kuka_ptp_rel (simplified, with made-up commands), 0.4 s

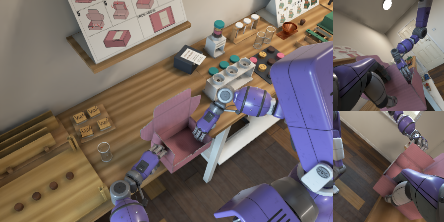R joints 50 31 -50 77 85 -72 -73, 437 -92 24, 1 4 -100, -14 99 4, 4, tips 15 49 123, 21 68 124, 4 67 124, -12 65 121. L joints 26 47 -28 85 134 -57 -95, 428 158 107, 21 -66 -72, -22 69 -69, 43, tips 15 -17 124, 21 -75 125, 4 -76 125, -13 -77 122. Torso joints 526. Base. Camera 25 455 1121, 46 -36 -81, -60 -80 2

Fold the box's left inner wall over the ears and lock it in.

R: PTP_REL {A1 -0.05, A2 -0.06, A3 -0.03, A4 -0.14, A5 0.01, A6 0.02, A7 -0.08}
R: GRIP(0.0)
L: PTP_REL {A1 10.23, A2 -0.84, A3 -11.46, A4 0.76, A5 -12.69, A6 1.55, A7 10.29}
L: GRIP(44.2)
L: SET_index({index_x 0.9, index_y -0.4, index_z 0.4})
